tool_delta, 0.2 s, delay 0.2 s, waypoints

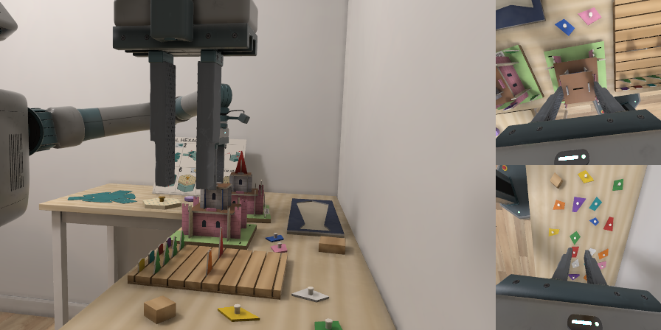R -61 51 371, 0 100 0, 98 0 -21, 30. L -90 178 1107, 0 100 0, -16 0 -99, 75. Base. Camera 340, 0 11 99, 100 -3 0

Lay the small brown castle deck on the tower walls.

R500500500 L500499503500500499519 B500500500
